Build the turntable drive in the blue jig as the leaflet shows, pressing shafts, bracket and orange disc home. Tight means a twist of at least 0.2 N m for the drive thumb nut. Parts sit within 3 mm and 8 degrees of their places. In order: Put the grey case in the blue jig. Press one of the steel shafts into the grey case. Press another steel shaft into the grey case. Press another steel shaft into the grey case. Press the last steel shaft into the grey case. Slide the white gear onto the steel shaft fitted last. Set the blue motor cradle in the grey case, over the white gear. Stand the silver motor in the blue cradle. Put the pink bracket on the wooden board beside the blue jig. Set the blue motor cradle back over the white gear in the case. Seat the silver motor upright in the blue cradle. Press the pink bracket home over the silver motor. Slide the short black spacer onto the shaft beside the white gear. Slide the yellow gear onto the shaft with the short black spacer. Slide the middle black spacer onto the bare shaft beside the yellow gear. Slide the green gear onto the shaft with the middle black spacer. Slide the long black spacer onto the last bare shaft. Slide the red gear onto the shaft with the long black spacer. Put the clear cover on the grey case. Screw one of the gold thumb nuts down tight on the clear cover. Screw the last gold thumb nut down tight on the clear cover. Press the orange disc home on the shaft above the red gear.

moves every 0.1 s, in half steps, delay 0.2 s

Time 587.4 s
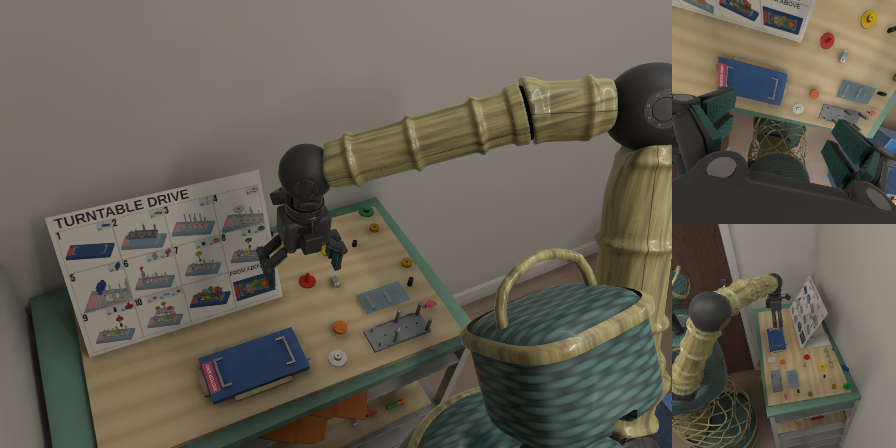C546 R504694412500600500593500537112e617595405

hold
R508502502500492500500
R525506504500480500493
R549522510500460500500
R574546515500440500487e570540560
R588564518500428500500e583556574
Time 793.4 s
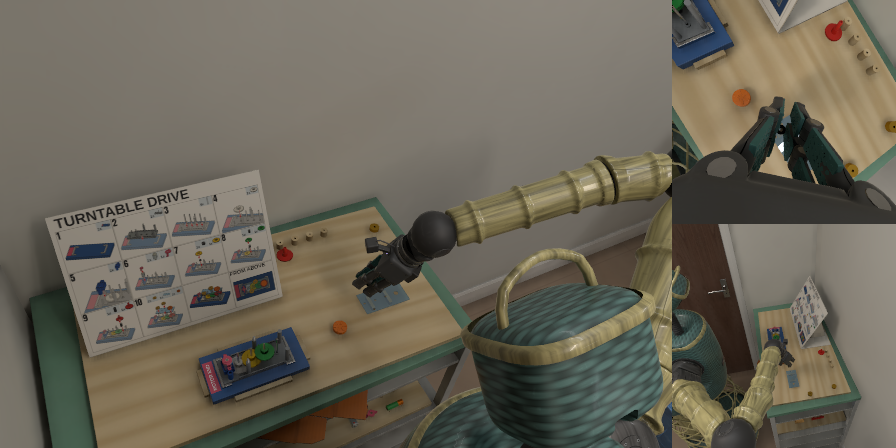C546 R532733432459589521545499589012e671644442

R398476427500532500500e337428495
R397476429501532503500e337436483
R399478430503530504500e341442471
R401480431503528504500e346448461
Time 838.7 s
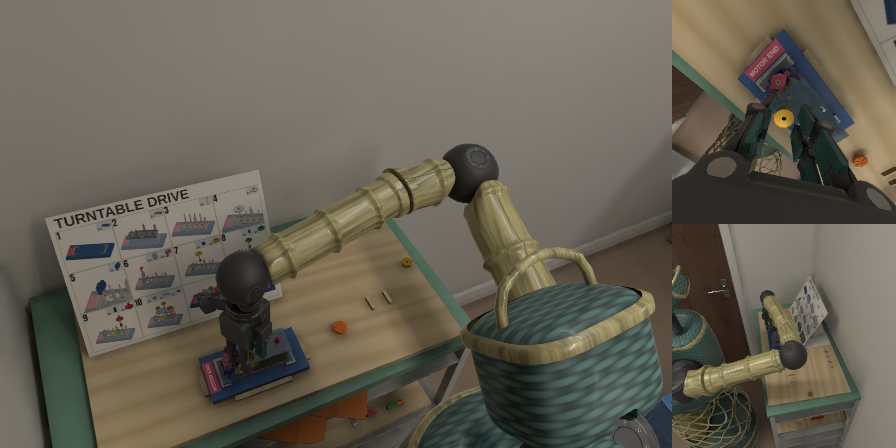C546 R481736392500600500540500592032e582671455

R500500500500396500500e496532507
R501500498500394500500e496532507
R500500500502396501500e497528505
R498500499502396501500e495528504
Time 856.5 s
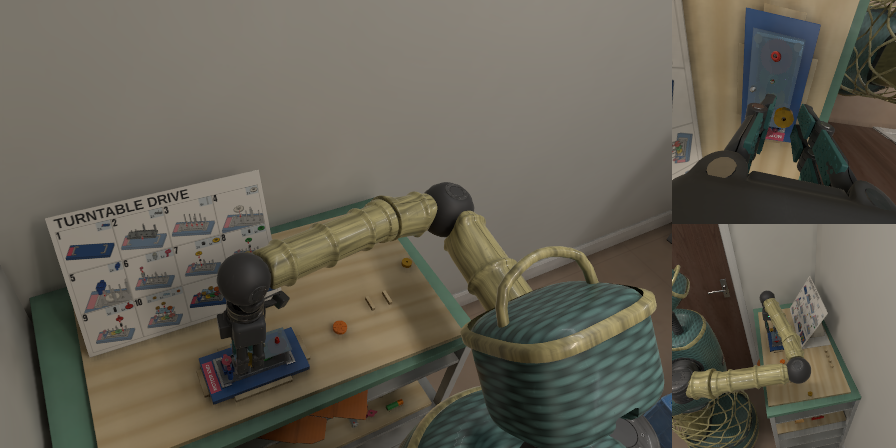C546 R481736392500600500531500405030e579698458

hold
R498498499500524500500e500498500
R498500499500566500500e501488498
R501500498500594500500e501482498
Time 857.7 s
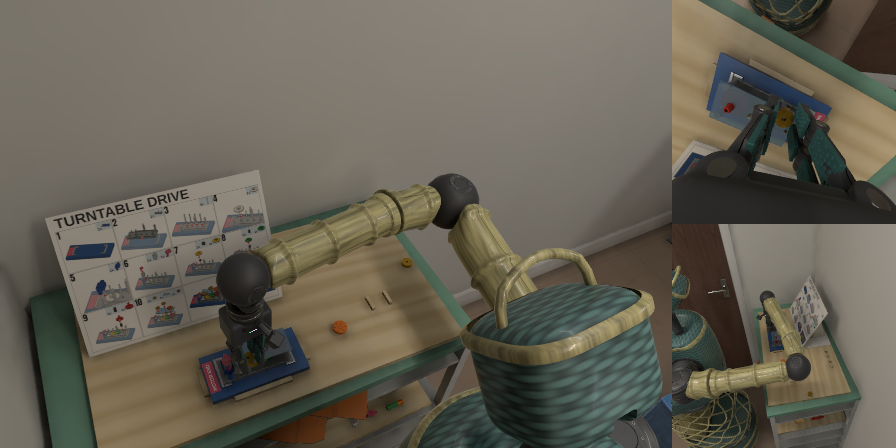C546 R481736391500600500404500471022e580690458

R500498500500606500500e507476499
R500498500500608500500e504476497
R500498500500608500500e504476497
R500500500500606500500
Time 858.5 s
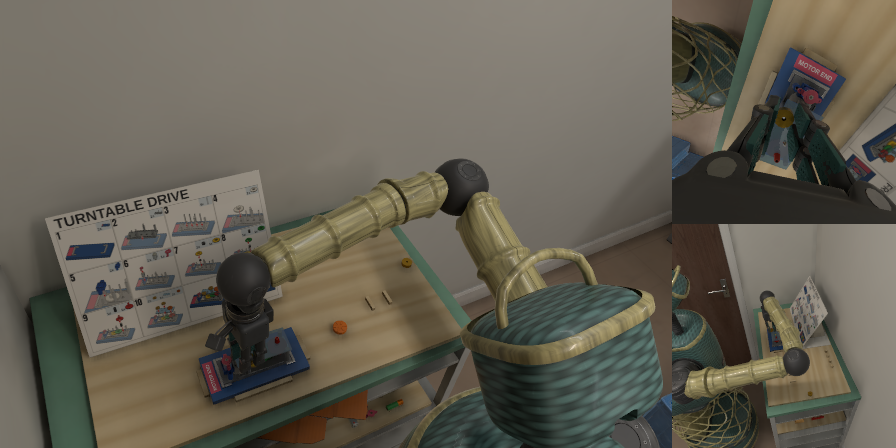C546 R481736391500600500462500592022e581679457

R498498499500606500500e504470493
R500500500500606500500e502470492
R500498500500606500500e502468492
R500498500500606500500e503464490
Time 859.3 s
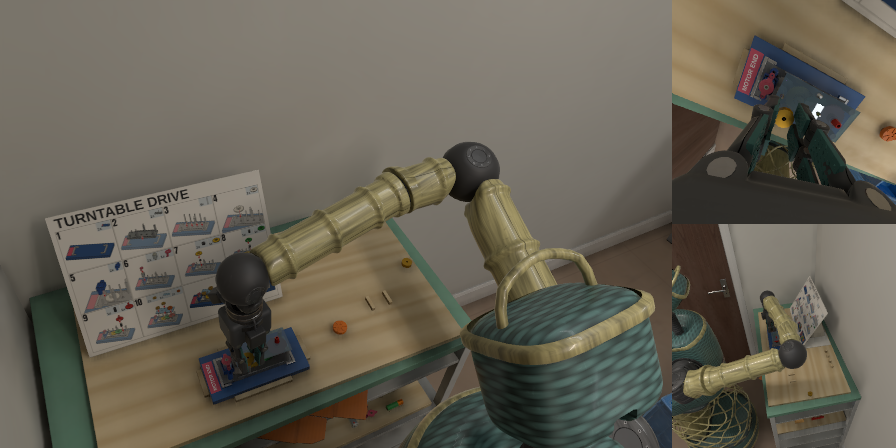C546 R481736391500600500596500529022e582664453

R500500500500606500500e501460485
R500500500500584500500
R498500499500544500500
hold
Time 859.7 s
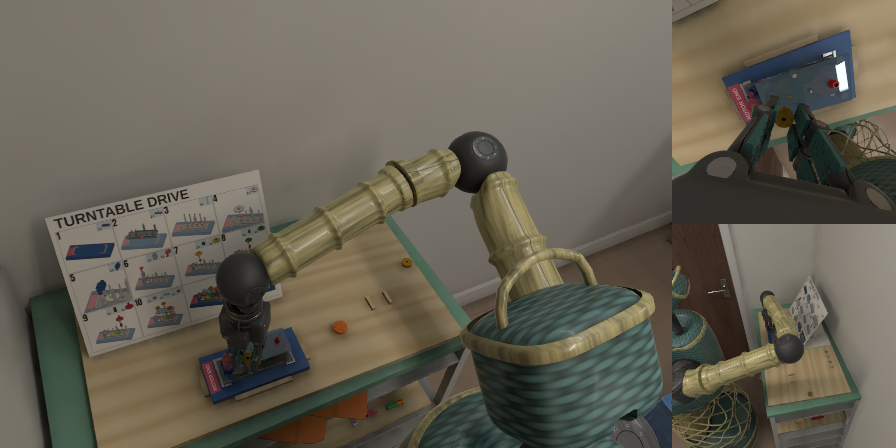C546 R481736391500600500594500465022e583656450

R500500500500498500500
hold
hold
R500500500500500500500
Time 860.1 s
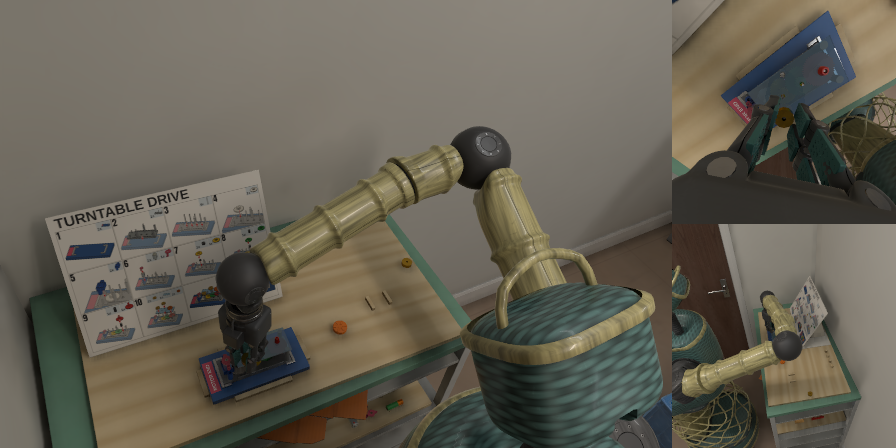C546 R481736392500600500590500456022e583655449

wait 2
R500500500500512500500
R500500500500528500500e500490496
R500500500500528500500
hold
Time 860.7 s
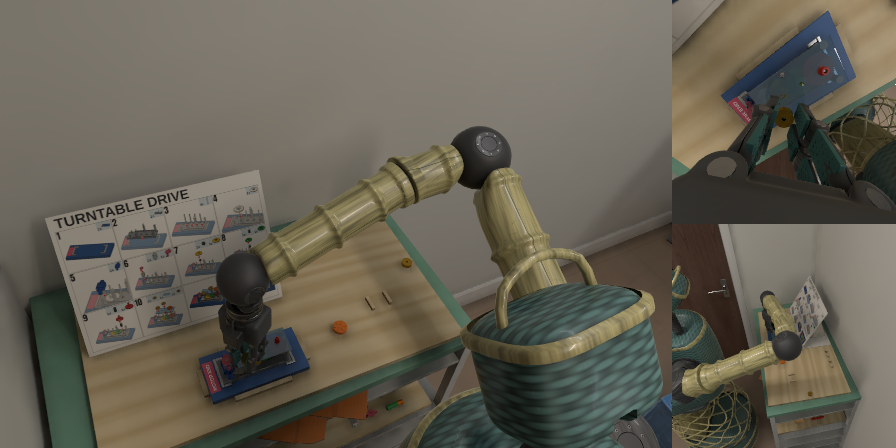C546 R481736391500600500586500448022e583654449

hold
R500500500500504500510
hold
hold
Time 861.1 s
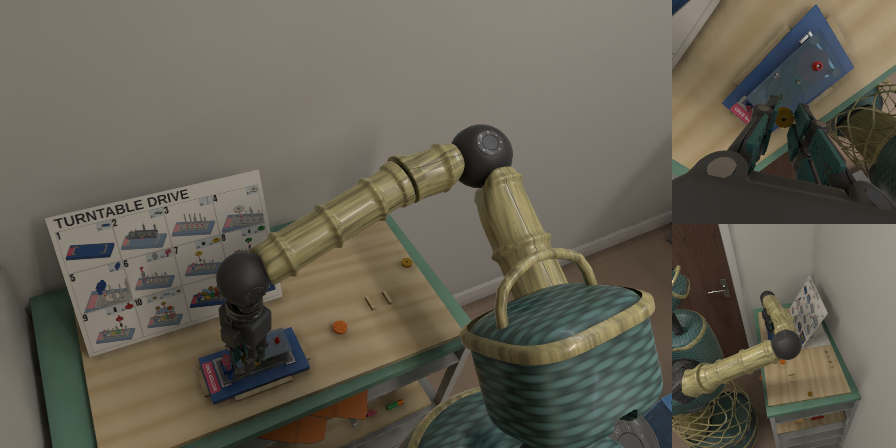C546 R481736391500600500583500444022e583654449

hold
R500498500
R502478501500498500500
R506452506500496500500e517482498
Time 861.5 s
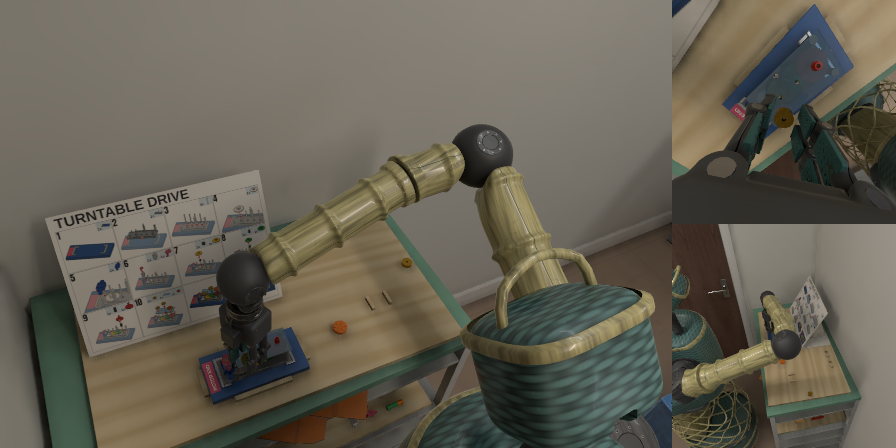C546 R481736392500600500582500443032e583653449

R530448525500486500500e546490511
R559462554500472500500e579504526
R582478576500460500500e605520536
R592490583500454500500e616530537
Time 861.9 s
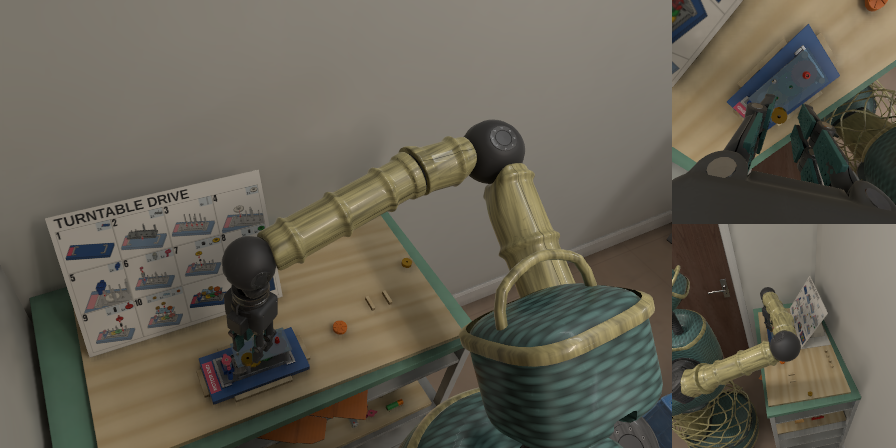C546 R487727397500600500588500453032e593651451

R593498584501452498500e618536534
R594500587501452498504e621540528
R595502585501452498500e621538519
R596500588500452500503e623536512
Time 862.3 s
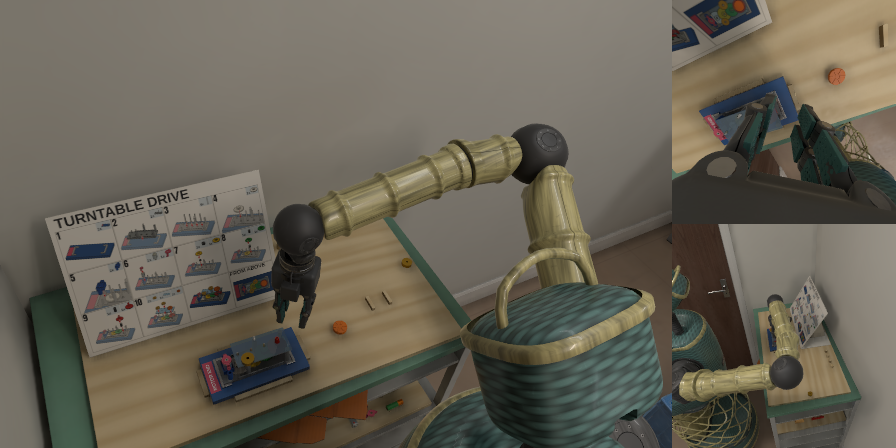C546 R510726418499600500599500490036e619659458

R595500585500452500500e620538505
R594500587501452498500e616538499
R594500587501452498500e611538491
R594500587501452498504e610536486
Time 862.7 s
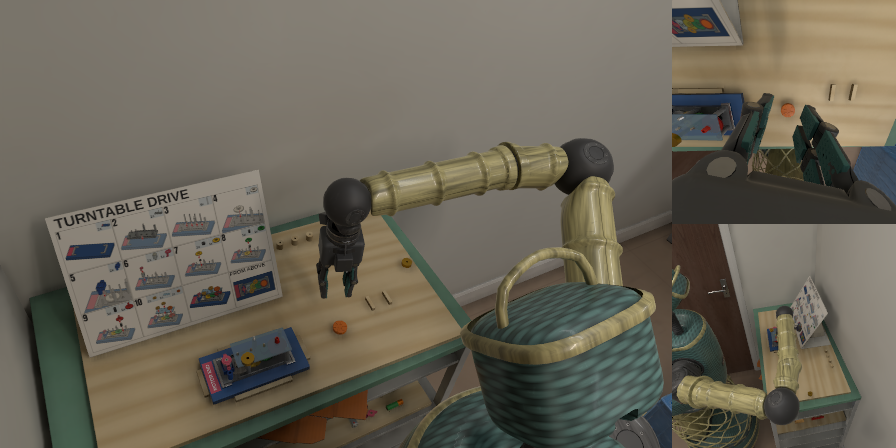C546 R530726436499600500597501525038e645667460

R594500587503452499500e605536481
R594498587503454499500e598534478
R594498587501454498500e596534474
R594500587501452498504e586530471
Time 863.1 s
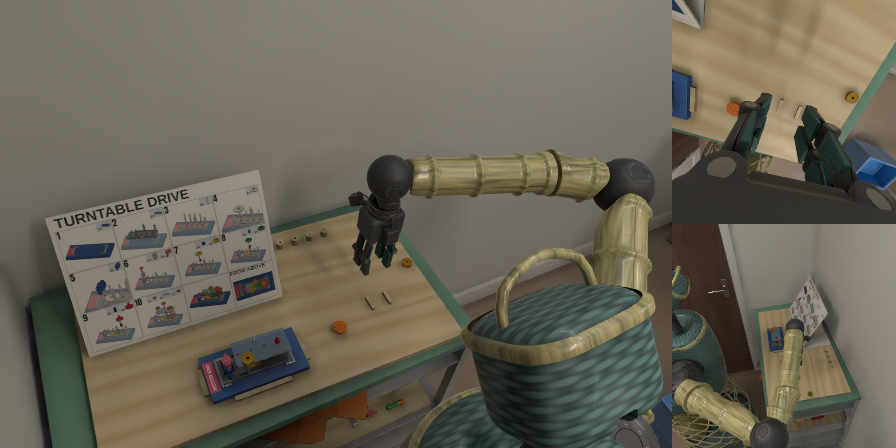C546 R548726452499600500585501553042e669675456

R587516583501454498500e576532473
R577532573503460499500e563532475
R551560548503474499500e542538484
R523584524501488498504e522542496
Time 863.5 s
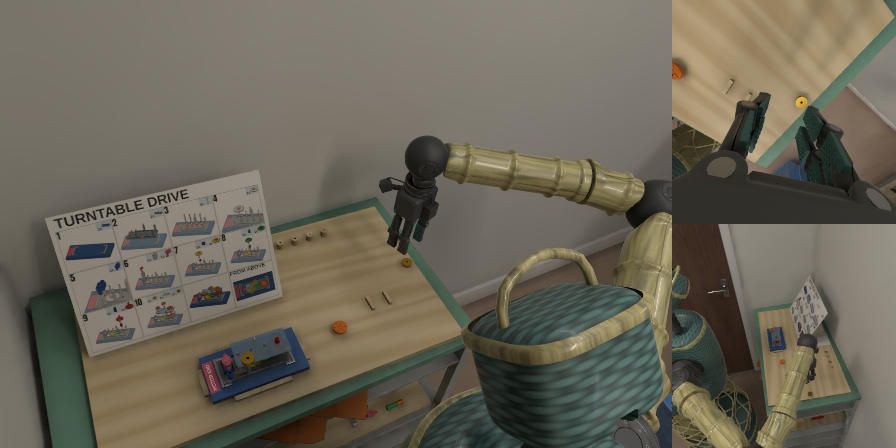C546 R569731471499600500561501579046e685682450

R503584506e505532503
R497568501e503528504
R499540497e504520502
Re503502499
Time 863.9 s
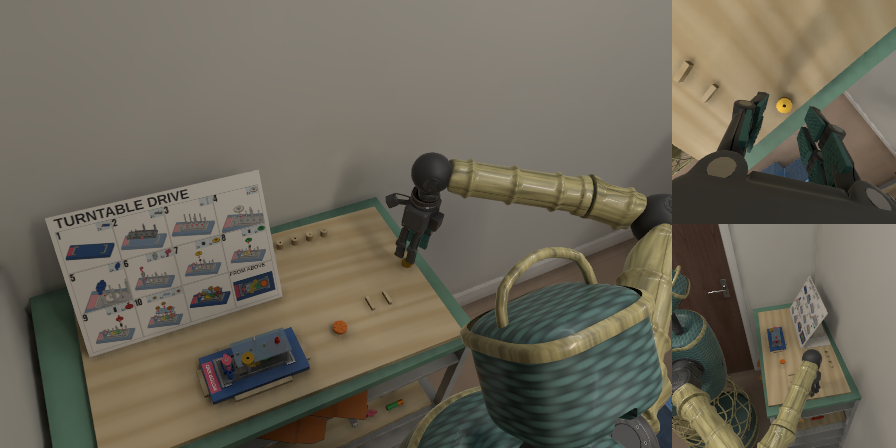C546 R571746472500600500559500581050e688690450

hold
hold
hold
hold
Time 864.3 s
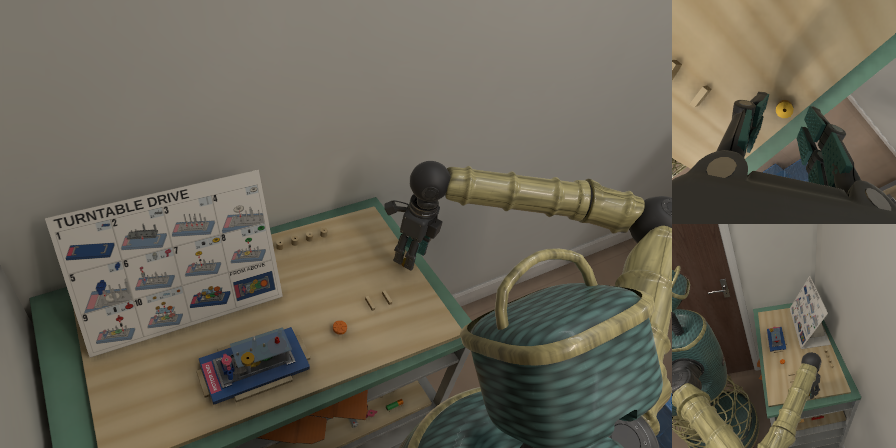C546 R571748472500600500559500581050e688690449

R498500499
hold
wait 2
R497514501500498500486
R496528503500498500484
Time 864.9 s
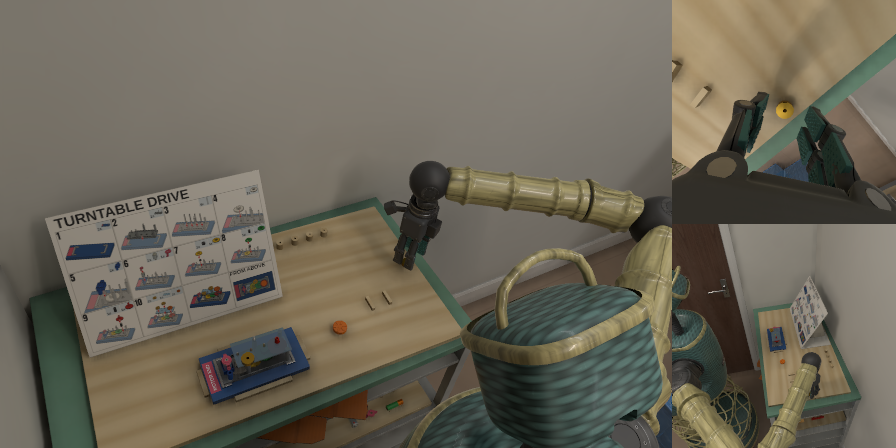C546 R571748472500600500559500581050e688690450

R496528503
R497518501
R498508499
hold
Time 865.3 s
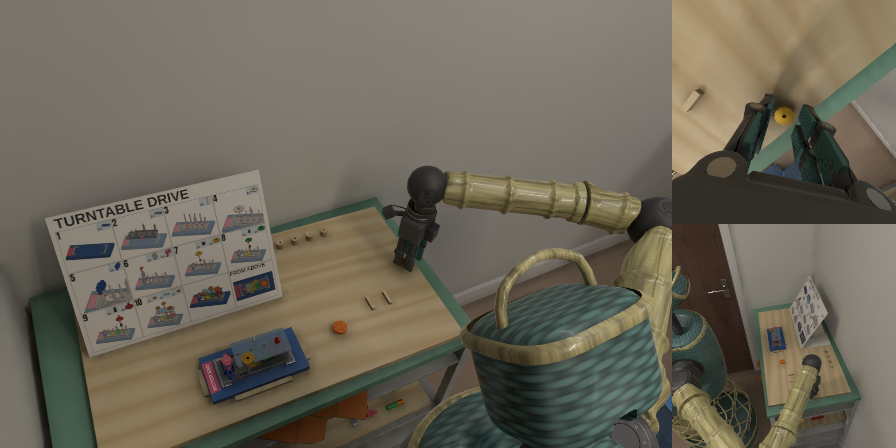C546 R570753473500600500558500581034e688692450

hold
R500500500502500501480
hold
R501498498500500500500
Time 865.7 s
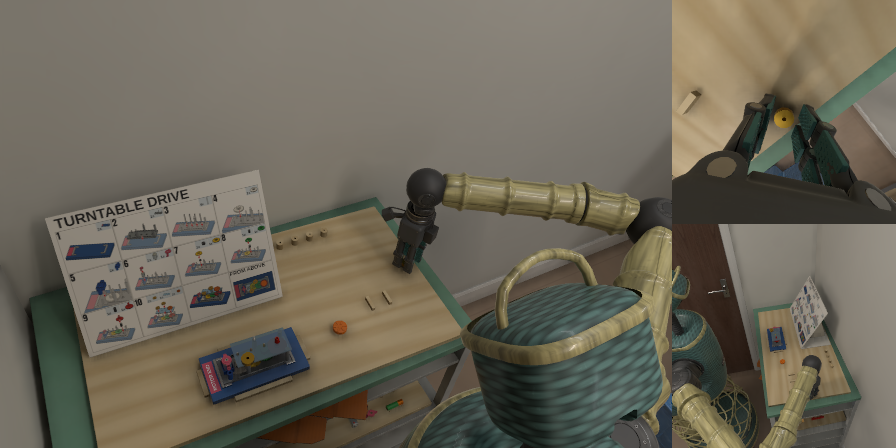C546 R570753473500600501558500581025e688692450

hold
hold
R498500499
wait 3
R492478494500496500500e496498503
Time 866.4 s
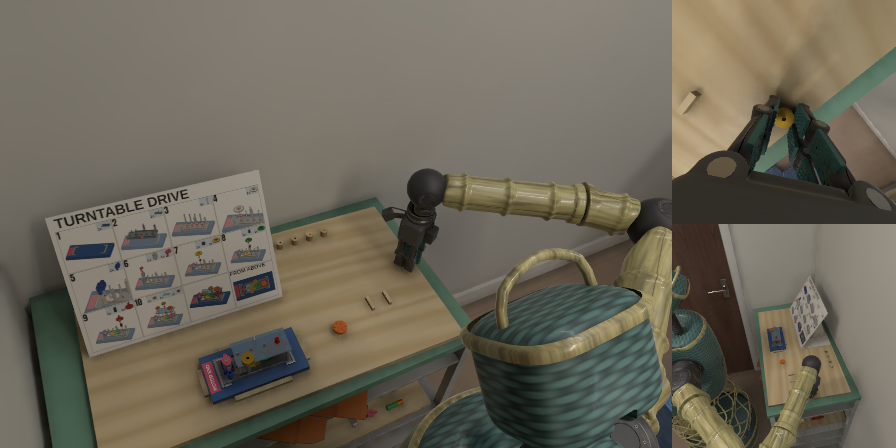C546 R570753473500600500558500581022e688692450

R481458485500490500500e487492507
R451460460500476500500e458480519
R420472437500462500500e434480530
R405476424501456498500e412480537
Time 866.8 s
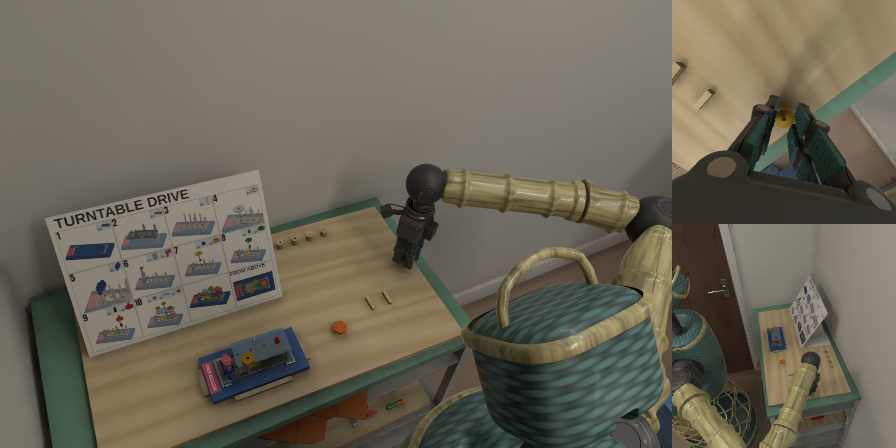C546 R563746467500600500547500588022e684690452

R401476422500454500500e406480536
R401476422500452500500e401480533
R401476422500452500500e394480529
R401476422500452500500e394480525
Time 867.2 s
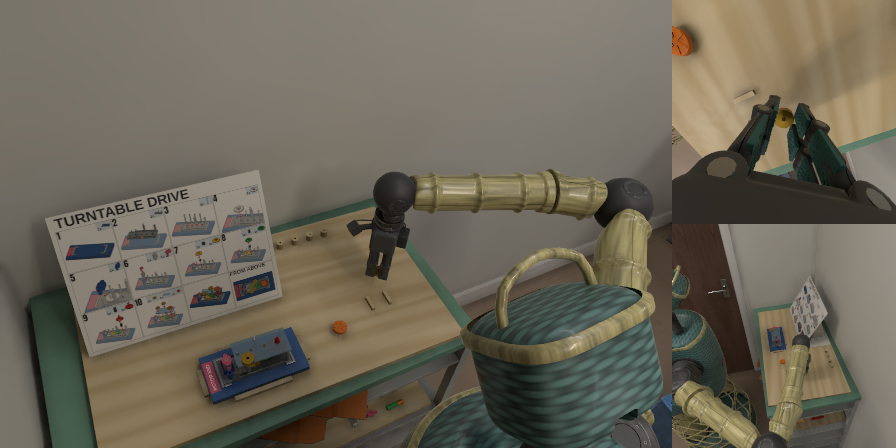C546 R544742453500600501518499598022e664685459

R401476422499452502500e388482519
R402478420497452501500e383484515
R402476420499452502500e382486509
R401476422500452500500e380484504
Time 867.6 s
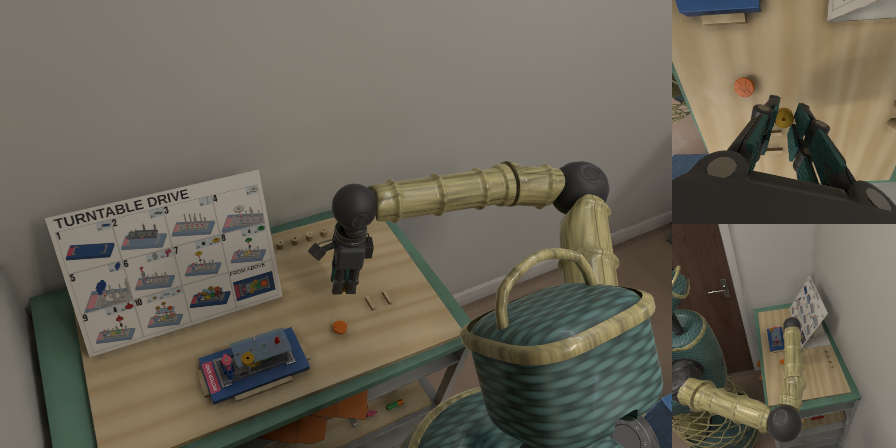C546 R520736434500600500478500598022e639681464

R401478422500452500500e377488497
R401476422499452502500e376490490
R403476423499454502500e381488484
R405478424500454500500e384486479
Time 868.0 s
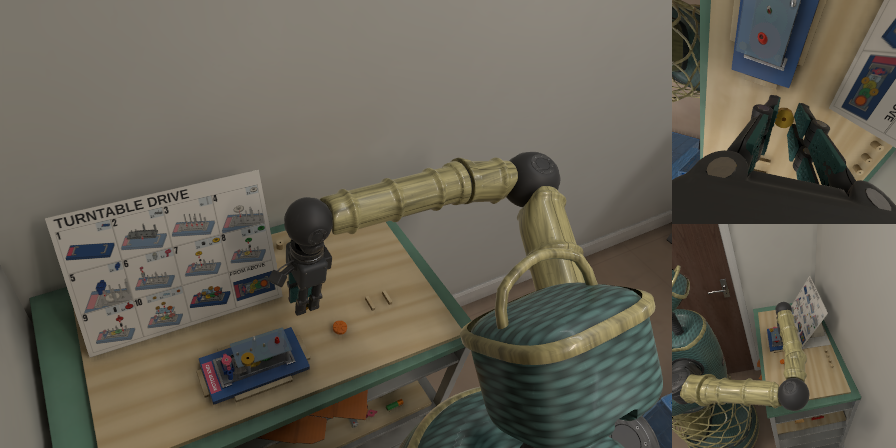C546 R499731417500600500445500584022e612678463

R411484430500456500500e392492476
R438508451499470502500e427506484
R470530475501486503500e466520495
R494526494
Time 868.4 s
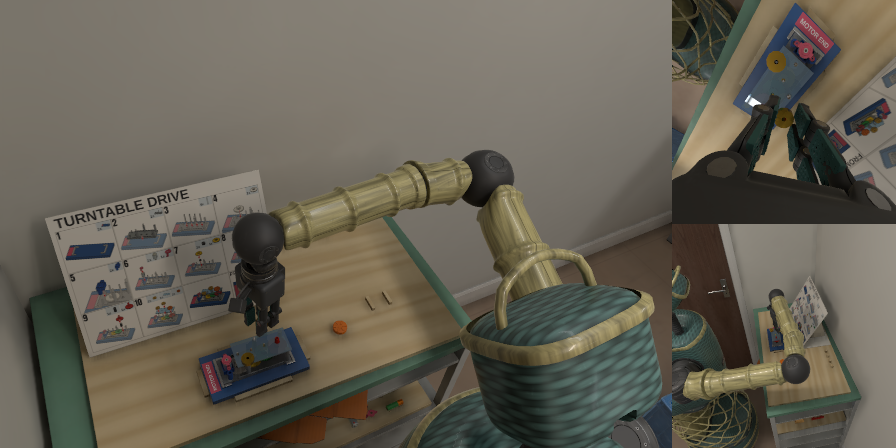C546 R483730404501600500425500566022e590676459

hold
hold
hold
hold
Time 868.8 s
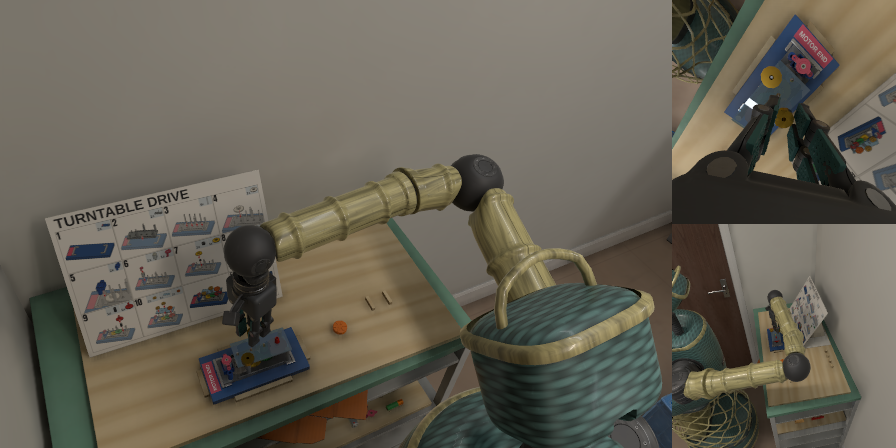C546 R482733404500600501425499566022e589678459

hold
R500500500
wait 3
R500500500
R502502501
R502504501498498499500
R500508500
R500510500500500500500
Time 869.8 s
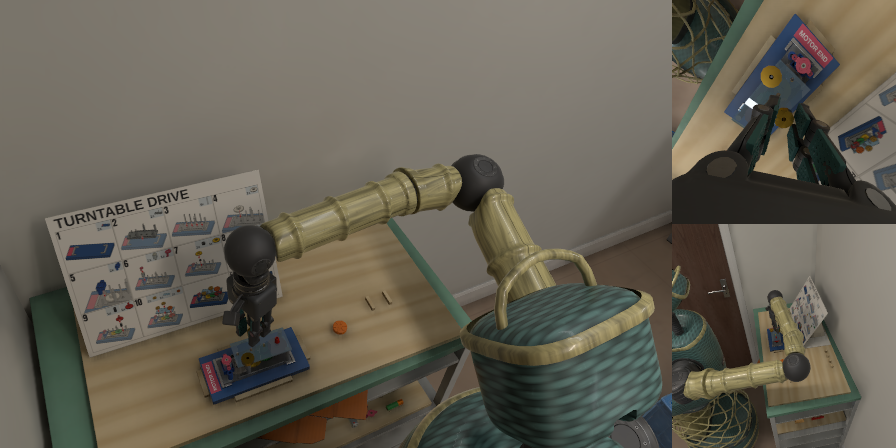C546 R483733404500600501425499566022e589679459

R500508500
R500500500
R500498500
hold
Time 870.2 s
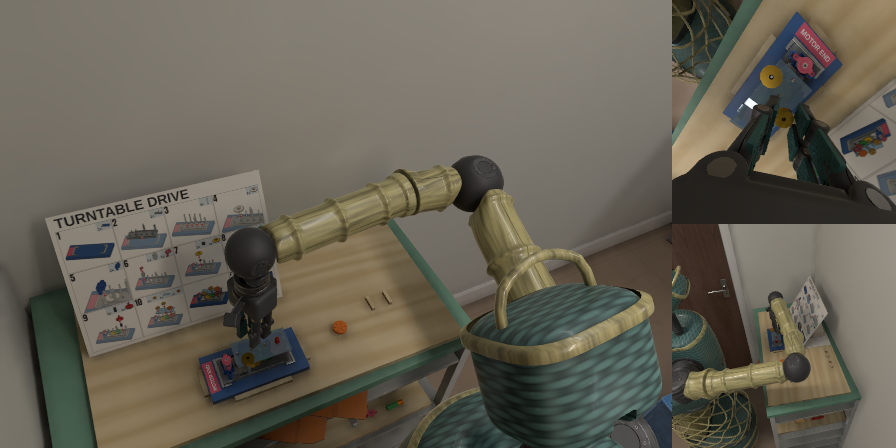C546 R483735404500600500424500566022e589679459

hold
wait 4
R499502497
hold
hold
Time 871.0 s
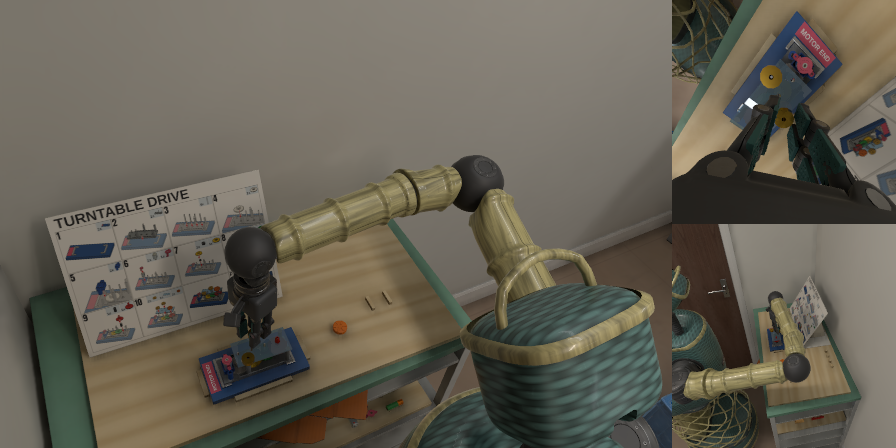C546 R483735404500600500424500565022e589679459

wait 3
R502500501
hold
R499498502
hold
R498500499
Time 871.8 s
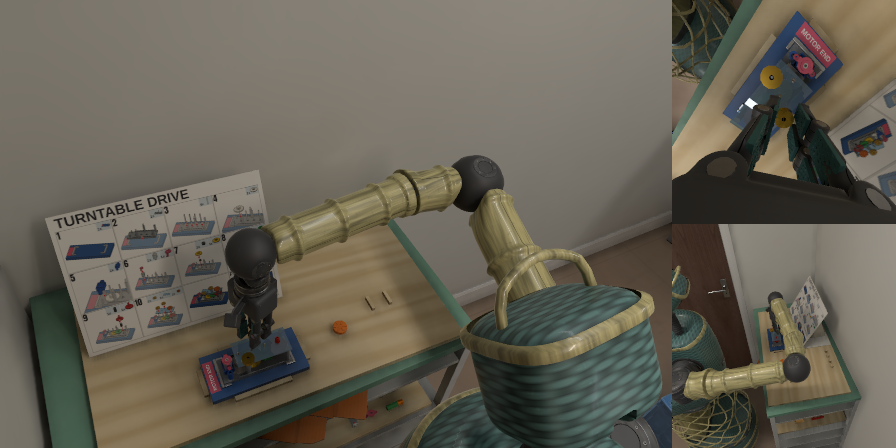C546 R483735404500600500424500565022e589679459

hold
hold
R501502498
R501504498
R500504500
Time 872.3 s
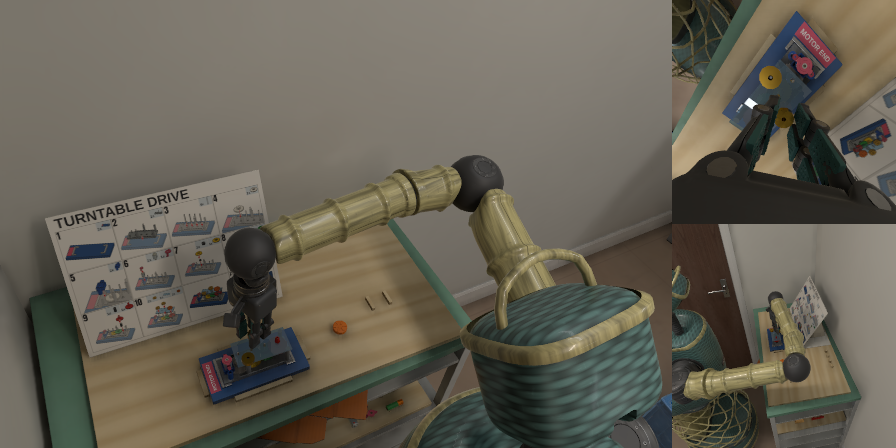C546 R483735404500600500424500565022e589679459

R500502500
hold
hold
R500500500500544500500e501490498
R500500500498588499500e502482496
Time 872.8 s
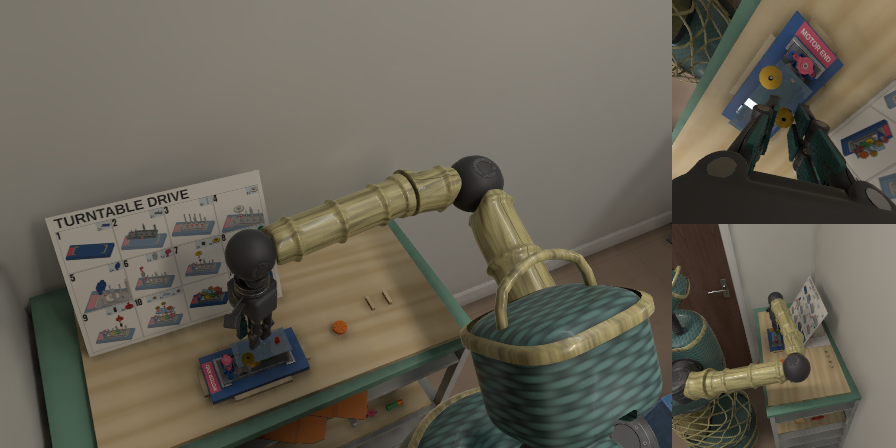C546 R483736404500600500424500565022e589679459

R500500500498604499500e501474494
R501500498500604500500e504468493
R501500498501606498500e502468492
R500500500498606499500e502470492
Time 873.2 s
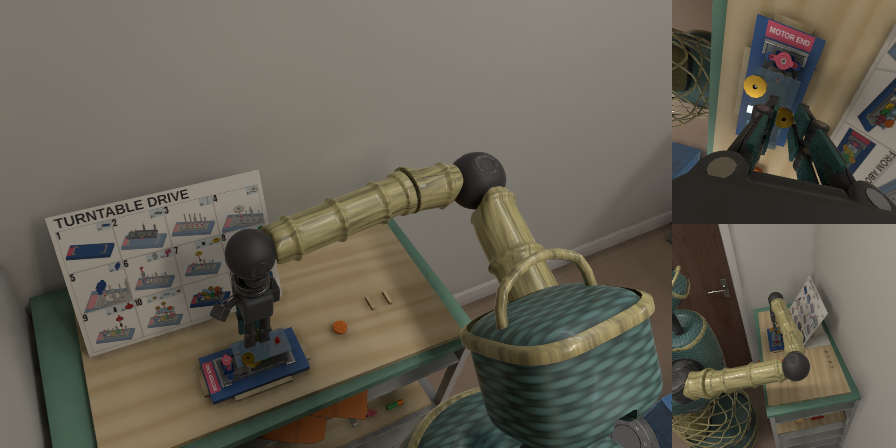C546 R483736404500600500484500599022e590674458

R500500500498608499500e502470492
R500500500500608500500e501466489
R501500498500608500500e502462488
R501502498500608500500e500462487
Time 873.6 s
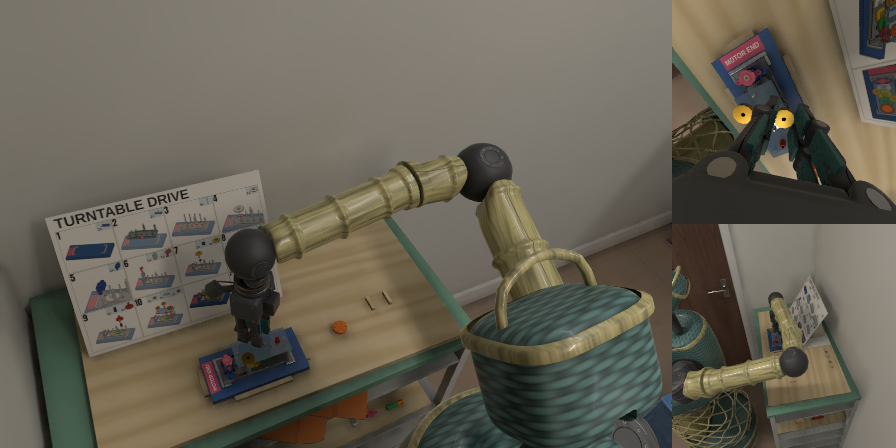C546 R483736404500600500560500580022e590667456

R501502498500608500500e500464487
R500502500498608499500e499464486
R500502500499608497500e498460483
R500502500501608498500e497458480
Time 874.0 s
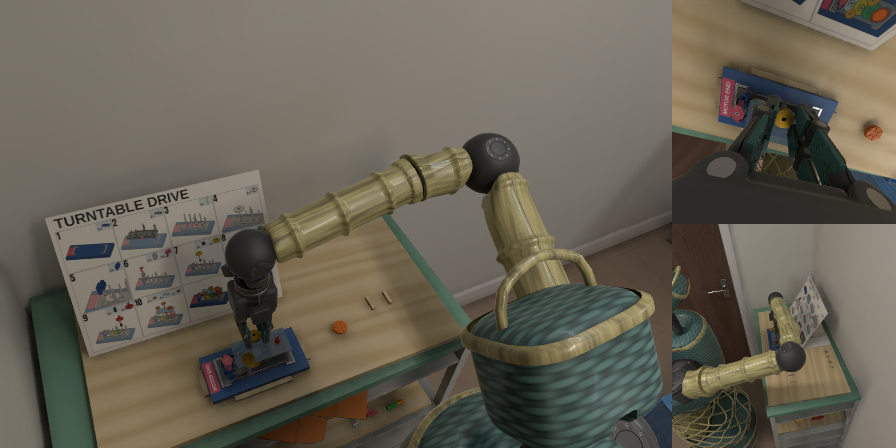C546 R483736404500600500599500513022e591659453

R500502500501608498500e498456478
R500502500501602498500e498456478
R500502500501568498500
hold
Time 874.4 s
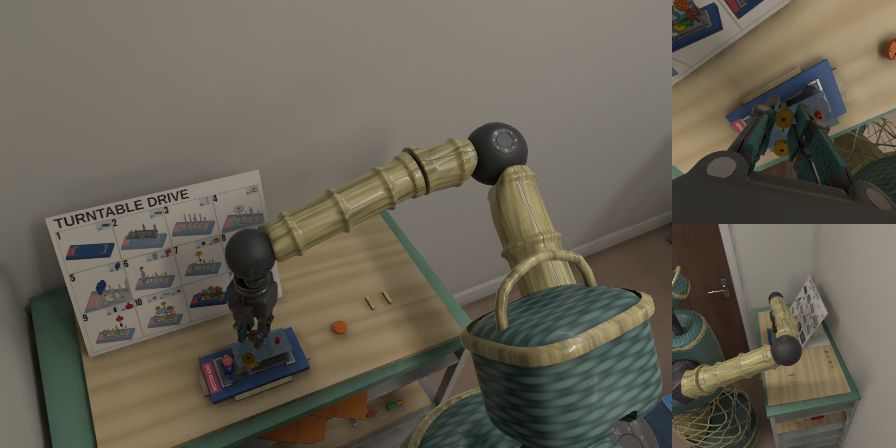C546 R483736404500600499580500439022e590650449

R500502500500504500500
hold
R500500500
hold
